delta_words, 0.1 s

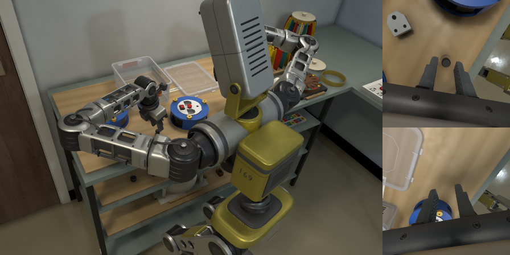R 198 719 1162, 0 100 0, 93 0 -35, 30. L -71 818 920, 18 97 19, 71 0 -71, 29. Base. Camera 1705, 5 66 75, 100 -7 0

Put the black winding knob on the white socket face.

R right 0 L down 17 B500500500
